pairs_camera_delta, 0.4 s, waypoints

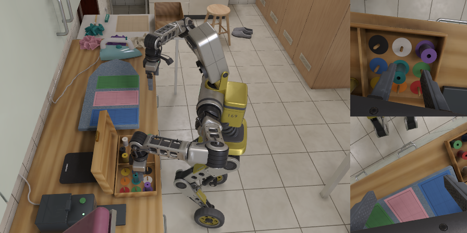R -103 -176 1411, -3 71 70, -18 69 -70, 110. L -141 242 1236, -2 71 70, -4 70 -71, 40. Base. Camera 1128, 3 -71 -70

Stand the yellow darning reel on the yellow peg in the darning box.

R: position x=+0 y=+0 z=+0 | L: position x=-85 y=-78 z=+85 rotation rx=-0.7 ry=+19.0 rz=+18.4 | base forward=+0 left=+0 turn_left=+0.0
